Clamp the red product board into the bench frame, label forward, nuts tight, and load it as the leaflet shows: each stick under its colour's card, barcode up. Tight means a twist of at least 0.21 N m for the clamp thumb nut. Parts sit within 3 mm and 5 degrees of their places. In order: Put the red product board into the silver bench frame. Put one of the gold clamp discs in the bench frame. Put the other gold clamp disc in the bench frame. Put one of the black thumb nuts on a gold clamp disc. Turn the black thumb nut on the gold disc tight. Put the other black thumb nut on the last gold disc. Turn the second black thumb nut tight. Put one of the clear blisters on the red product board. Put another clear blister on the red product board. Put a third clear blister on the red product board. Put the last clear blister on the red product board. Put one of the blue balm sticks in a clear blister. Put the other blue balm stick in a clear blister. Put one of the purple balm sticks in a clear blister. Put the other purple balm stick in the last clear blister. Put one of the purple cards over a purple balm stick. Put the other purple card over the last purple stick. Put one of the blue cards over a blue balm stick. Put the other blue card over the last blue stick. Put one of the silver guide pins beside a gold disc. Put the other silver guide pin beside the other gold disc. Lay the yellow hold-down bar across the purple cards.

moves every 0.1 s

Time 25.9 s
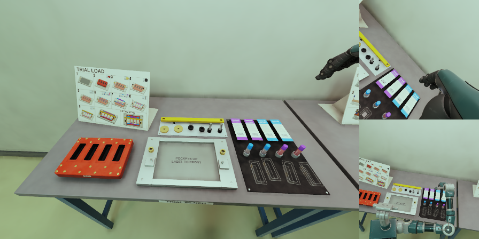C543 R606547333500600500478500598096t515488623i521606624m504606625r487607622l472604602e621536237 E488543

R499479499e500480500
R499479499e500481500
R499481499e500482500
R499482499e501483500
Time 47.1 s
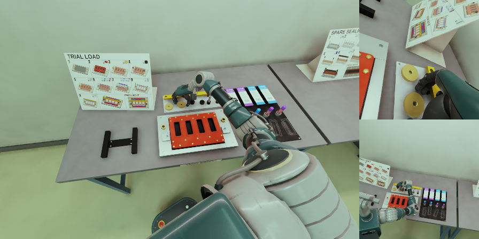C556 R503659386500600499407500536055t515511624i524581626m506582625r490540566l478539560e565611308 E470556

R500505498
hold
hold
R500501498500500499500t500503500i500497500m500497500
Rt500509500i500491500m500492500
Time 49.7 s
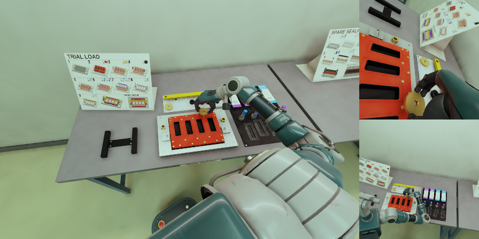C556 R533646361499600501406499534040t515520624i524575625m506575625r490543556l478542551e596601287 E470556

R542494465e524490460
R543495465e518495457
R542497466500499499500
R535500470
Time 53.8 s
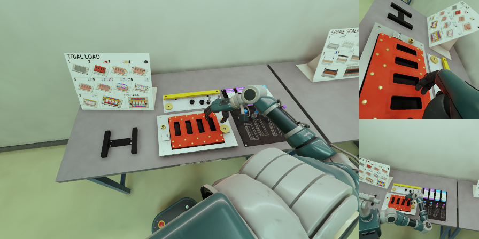C556 R541645350501600500406501533055t515512624i524582625m506582626r490540566l478540559e604599271 E470556

R454503527
R454503526
R454503525
R453504525
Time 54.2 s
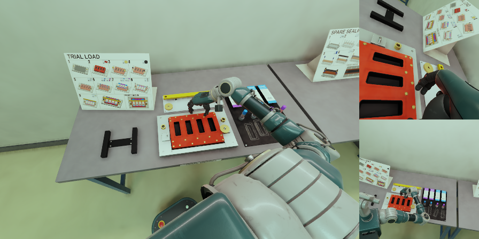C556 R522647362501600500406501534055t515512624i524582625m506582626r490540566l478540559e595601289 E470556

R453505526501501501500
R453504526
R453504525
R453504524
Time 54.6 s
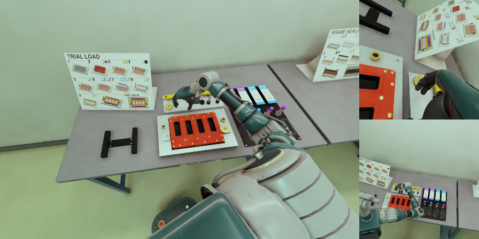C556 R502649373500600500406500535055t515512624i524582625m506582626r490540566l478540559e578608302 E470556

R454504524
R458503523501501500500
R465502519
R477501511
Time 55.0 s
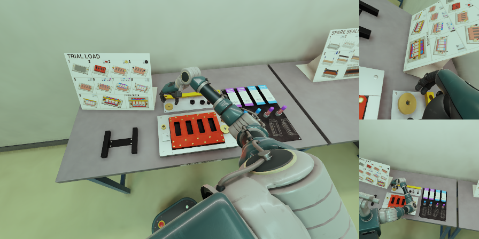C556 R486651383500600500407501536055t515512624i524582625m506582626r490540566l478540559e560610311 E470556

R490500503
hold
hold
R500499499
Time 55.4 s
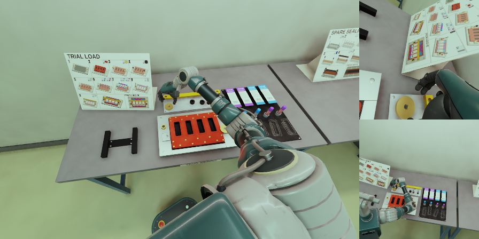C556 R484651383500600500407500536055t515512624i524582625m506582626r490540566l478540559e557610313 E470556

hold
R499501499
R500507497
R501513496
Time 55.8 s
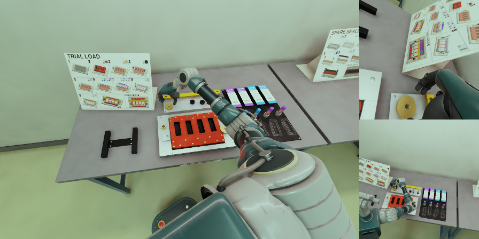C556 R484653383500600500407500536055t515512624i524582625m506582626r490540566l478540559e557611312 E470556

R500516496
R500515496
R500513497
R500510498
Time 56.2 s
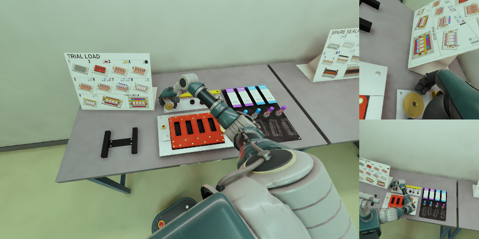C556 R484660383500600500407500536055t515512624i524582625m506582626r490540566l478540559e556613310 E470556

hold
hold
Rt500503500i500497500m500497500
Rt500508500i500492500m500491500
Rt500502500i500499500m500499500
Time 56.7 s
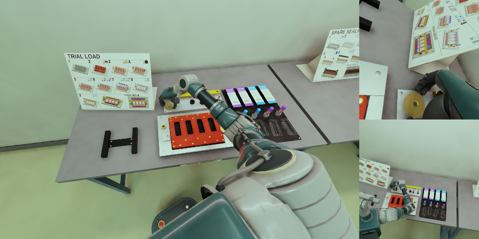C556 R484660383500600500407499536049t515515624i524578625m506579625r490540566l478540559e556613310 E470556

Rt500508499i499497500m500496499r500500499l501500499
Rt501517497i499493499m500493498r500500497l501500497
Rt501522496i499489499m500489498
Ri499489498r500500497
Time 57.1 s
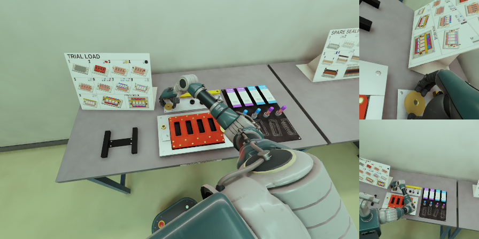C556 R484660383500600500407500536041t516520624i523577625m506576625r490540564l479540557e556613310 E470556

Rt501519496i499488498m500489497r500500497l501500498
Rt501520496i499488498l501501498
Rr500500497l500500498
Rr500500497l500500498
hold
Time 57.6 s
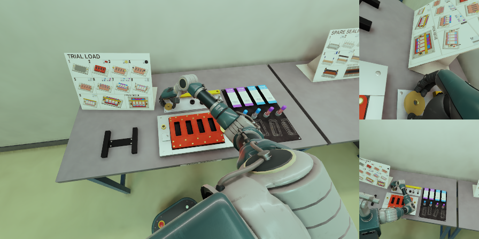C556 R484660383500600500407500536040t515520624i524576625m507575625r490540560l479540554e556613310 E470556

R500498498r500501497l500501498
R500494497
R500484493
R500476485r499501499l500501499
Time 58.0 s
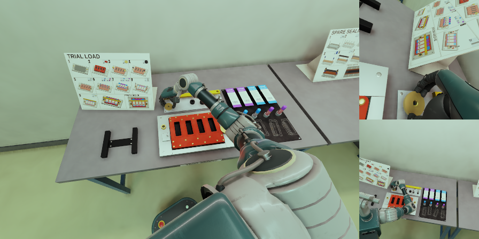C556 R484657381500600500407500536026t516529623i523570625m506569623r490541557l479541552e558613310 E470556

R500476470t501515496i499491499m499491499
R500481457499499500500t499485504i501505502m500505503r500499507l500498505
R500485452
R500492469
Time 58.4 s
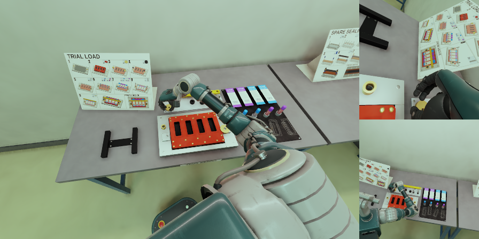C556 R485649368500600500406500535019t516533623i523567625m506566624r490540560l478540554e567613304 E470556

R499498489
Rr500500502l501500502
Rr500500502
Rr500500502
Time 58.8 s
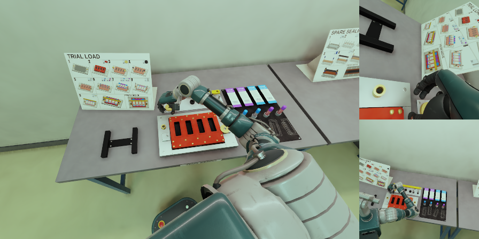C556 R484648363500600500406500535033t515522625i524570626m506570625r490540565l479539558e568613303 E470556

Rl500500501
R500500505t500495500i500506500m500506500l500500501
R500501515t500489500i500511500m500511500
R500502525i500510500m500510500
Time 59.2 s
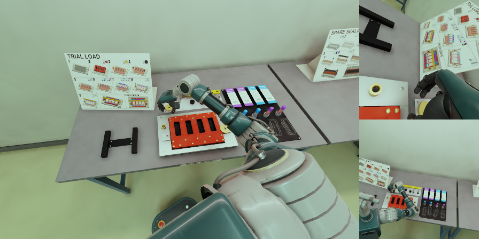C556 R485649367500600500406500535043t515518625i524576626m506576625r490540566l479539559e566613305 E470556

R500504531501501500500
R500504530
R501502524
R501500514
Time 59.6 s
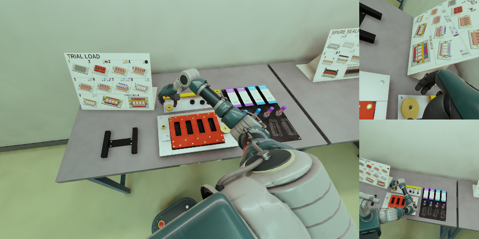C556 R485650379500600500407500536055t515512625i524581626m506582625r490540566l479539559e560611310 E470556

R500500504
hold
hold
R499507498
